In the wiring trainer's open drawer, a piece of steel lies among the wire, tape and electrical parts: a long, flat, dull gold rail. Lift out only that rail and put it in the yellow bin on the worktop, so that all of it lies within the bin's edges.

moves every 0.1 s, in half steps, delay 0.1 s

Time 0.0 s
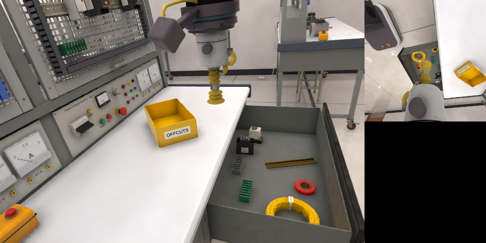C527 R507533327500600500407500536040e529492319

hold
R506504508
R515510519
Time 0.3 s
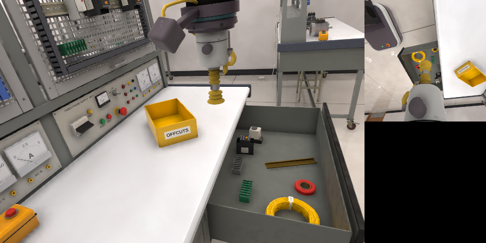C527 R507533327500600500407500536040e529492319

R527518535
R536524549
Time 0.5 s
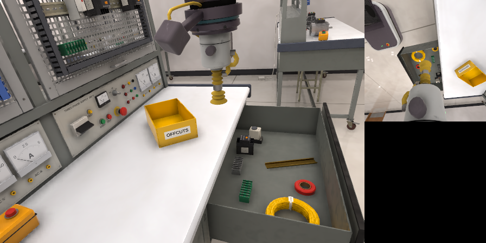C527 R509535330500600500407500536040e530493320

R546532566
R555538576
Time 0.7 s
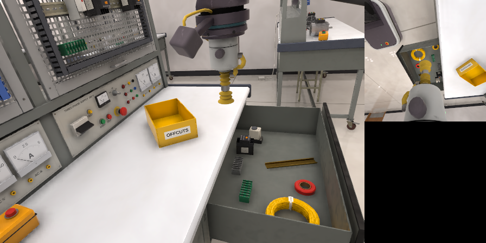C527 R513537335500600500407500536040e534495324

R561544584
R563546586
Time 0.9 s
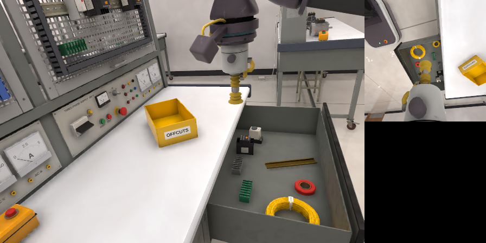C527 R518541343500600500407500536040e538499330

R563546588
R565546588
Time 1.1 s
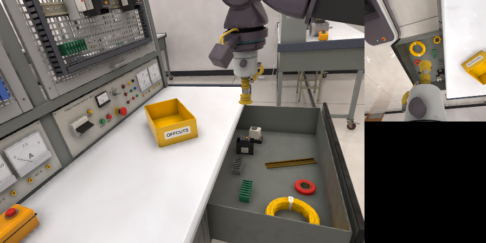C527 R525546352500600500407500536040e544503338

R565546588
R565550588
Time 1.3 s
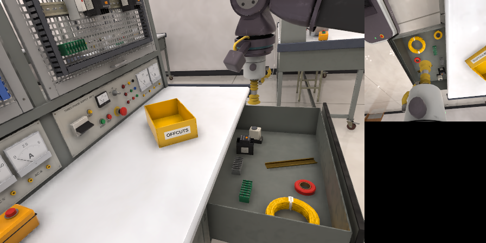C527 R531551361500600500407500536040e550507345

R563550588
R563550586
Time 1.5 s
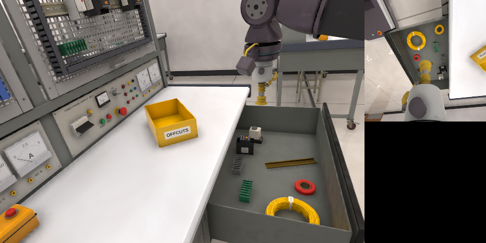C527 R538556370500600500407500536040e555511353

R563550584
R563552586
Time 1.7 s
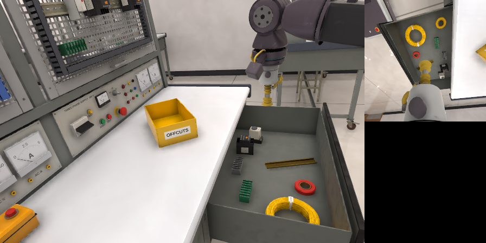C527 R544561379500600500407500536040e561515360

R561554586
R561556584
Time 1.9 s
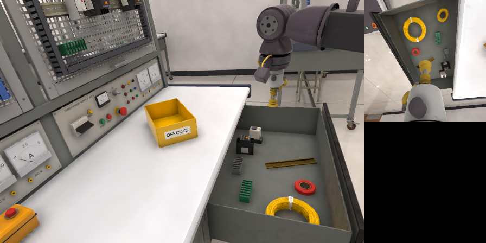C527 R550566387500600500407500536040e566520367

R561558582
R561560584
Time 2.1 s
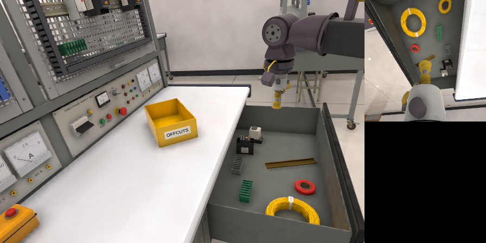C527 R556572396500600500407500536040e571524375

R557562582
R557564580
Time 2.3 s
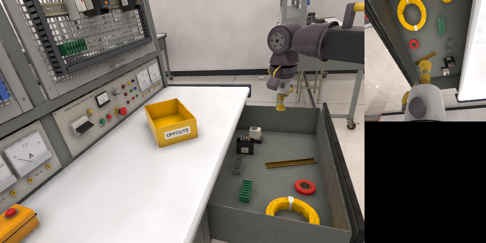C527 R562578404500600500407500536040e576530382

R557568580
R557570578
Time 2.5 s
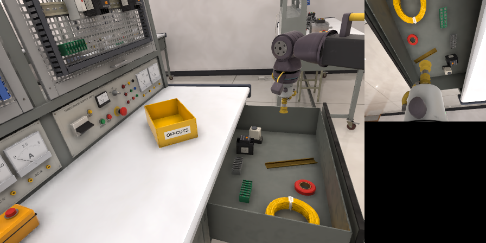C527 R568585412500600500407500536040e581535390

R555574574
R551576572
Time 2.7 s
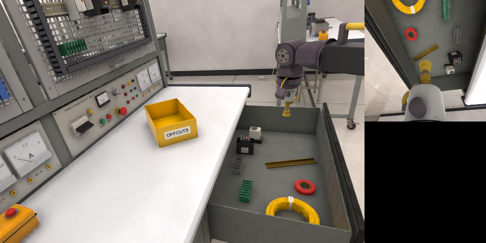C527 R573592420500600500407500536040e585541397

R550582570
R548586568
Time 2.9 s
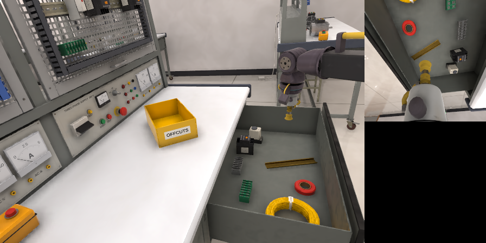C527 R579600427500600500407500536040e590548404

R546590562
R540596555
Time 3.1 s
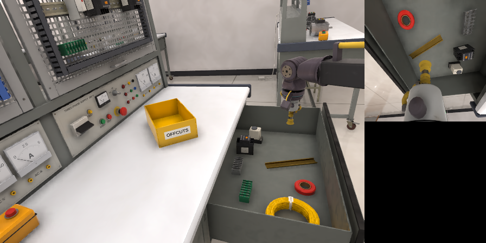C527 R583609434500600500407500536040e593555410

R536602547
R529604541
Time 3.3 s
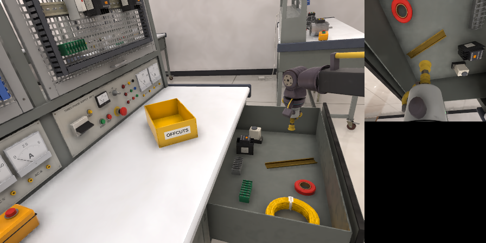C527 R587619439500600500407500536040e597564416

R523600531
R515592521
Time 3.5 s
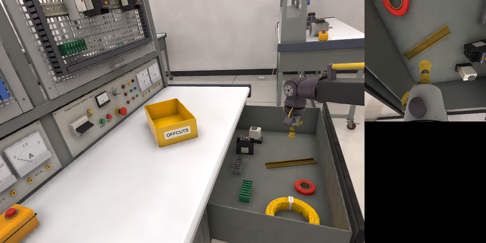C527 R590629443500600500407500536040e599573420

R510580510
R504568506
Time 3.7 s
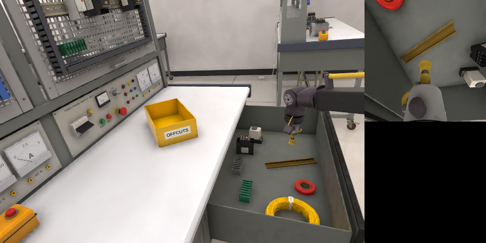C527 R591638445500600500407500536040e600581422

R502550502
R500538500
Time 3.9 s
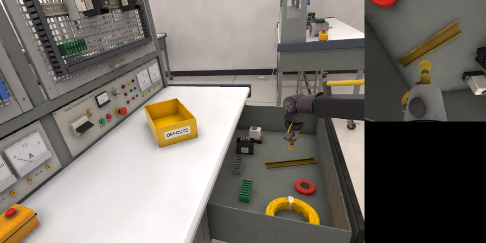C527 R592645445500600500407500536040e601588423

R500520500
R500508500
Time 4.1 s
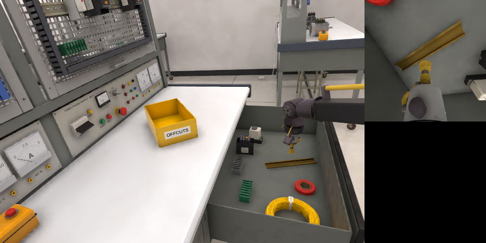C527 R592648445500600500407500536040e601591423

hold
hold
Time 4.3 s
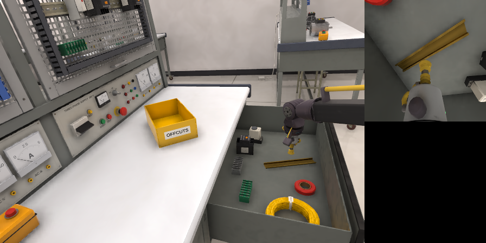C527 R592648445500600500407500536040e601592423

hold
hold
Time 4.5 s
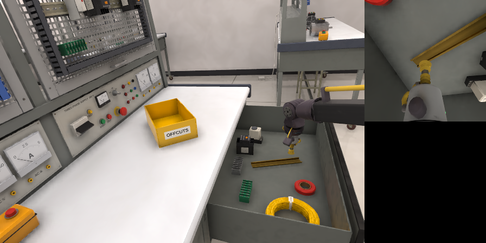C527 R592648445500600500407500536040e601592423

R498500500
R488502504
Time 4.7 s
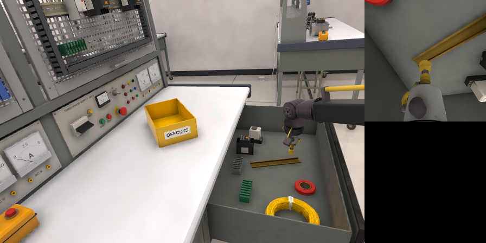C527 R592648445500600500407500536040e601592423

R474504505
R460506507
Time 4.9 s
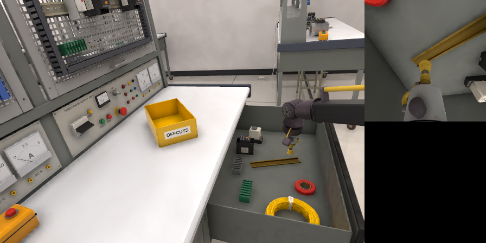C527 R590649446500600500407500536040e600593423

R450506506
R450506508
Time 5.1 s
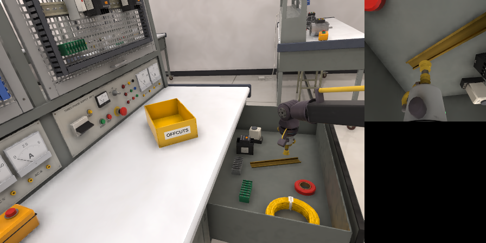C527 R586649446500600500407500536040e597593424

R458506508
R468504505
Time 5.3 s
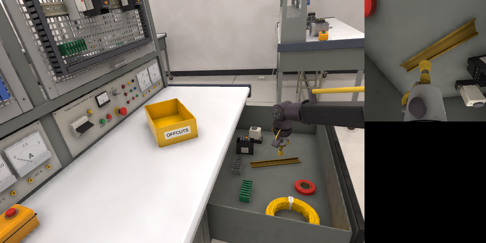C527 R581650447500600500407500536040e592594425

R476502503
hold
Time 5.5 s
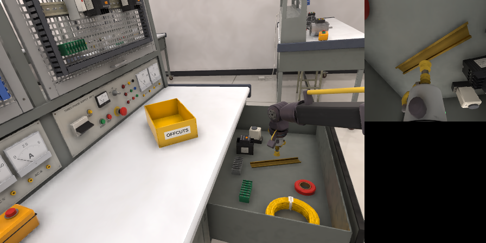C527 R578650448500600500407500536040e589594426

hold
hold
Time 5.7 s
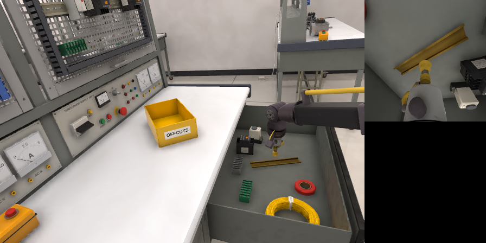C527 R577650448500600500407500536040e587594426

R502510502500500500460
R504522504
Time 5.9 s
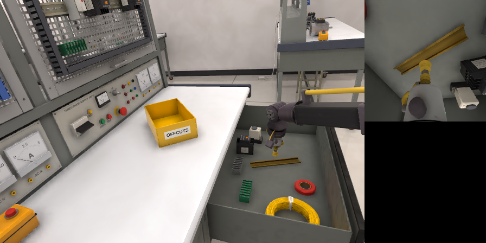C527 R577650448500600500407500536040e587594426

R506532504
R504536502
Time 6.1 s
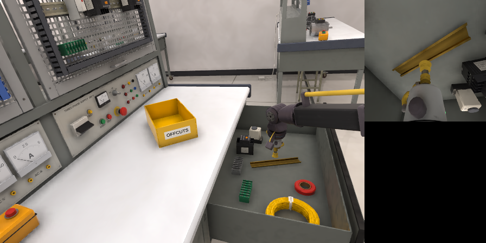C527 R577653448500600500407500536000e587596427

R502532500
R500526500
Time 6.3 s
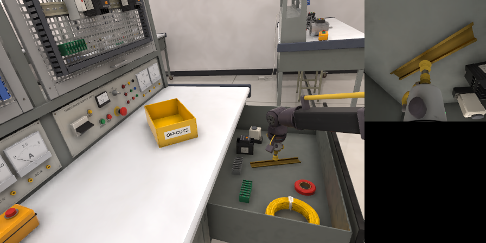C527 R578657448500600500407500536000e588599427

R500518500
R500512500
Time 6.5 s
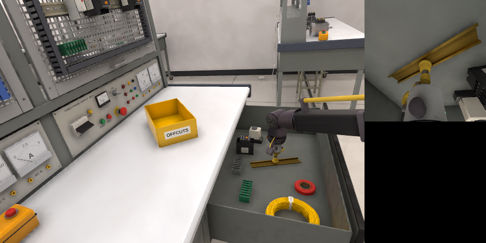C527 R578659448500600500407500536000e588602427

R500506500
hold
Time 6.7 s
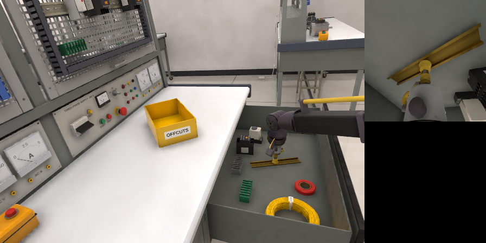C527 R578660448500600500407500536000e588603427

hold
R500490500
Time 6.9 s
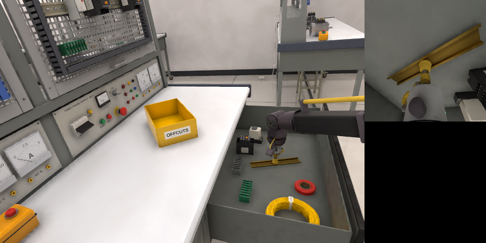C527 R578660448500600500407500536000e588603427

R500474500
R500452500
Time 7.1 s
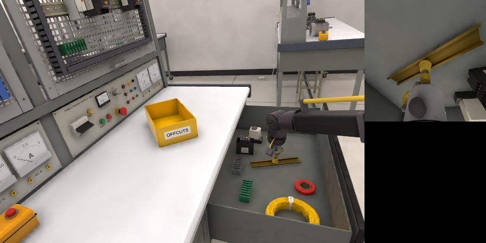C527 R578659448500600500407500536000e588603427

R500436500
R500414500
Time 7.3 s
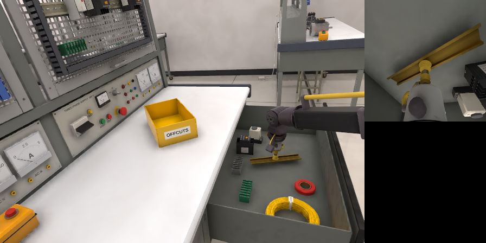C527 R578654448500600500407500536000e588599427

R500402498
R500388500
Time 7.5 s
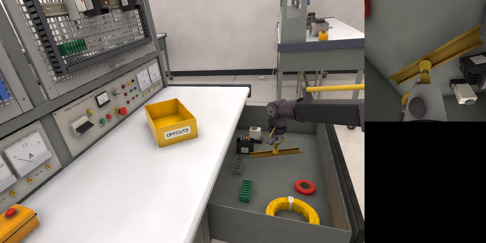C527 R578645448500600500407500536000e588592427

R500386500
R500384500
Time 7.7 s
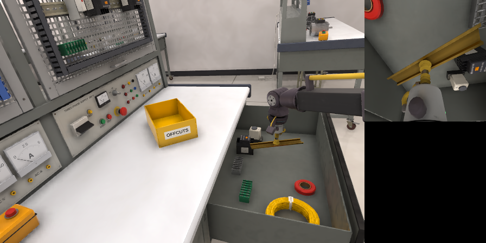C527 R578634448500600500407500536000e588582426

R498382500500502500500
R490382500500510500500
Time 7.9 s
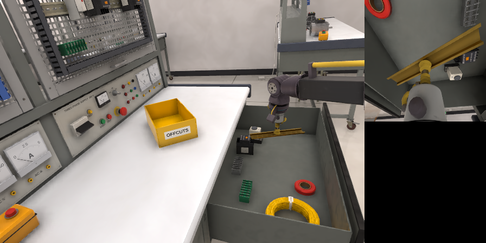C527 R578622448500600500407500536000e588572426

R480384499500518500500
R464390499500526500500
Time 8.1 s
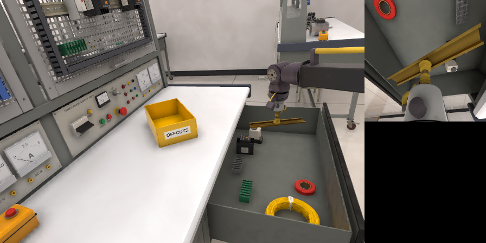C527 R576610448500600500408500540000e588561426

R450396500500534500500
R432406500500538500500
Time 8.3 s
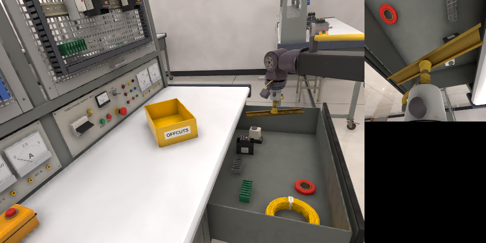C527 R573599448500600500413500549000e585552426

R420418499500540500500
R410430499500540500500
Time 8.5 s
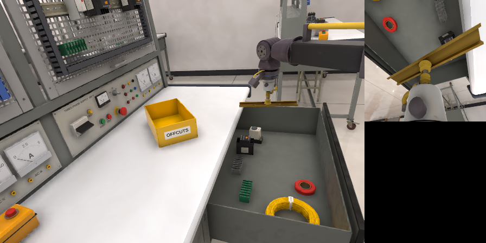C527 R565590448500600500420500560000e579543426

R400440498500540500500
R394454498500540500500
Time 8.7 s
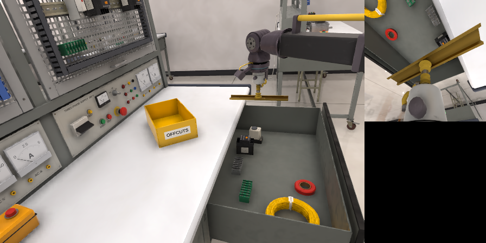C527 R556583448500600500430500571000e571537426

R390460498500540502500
R386470498500540502500
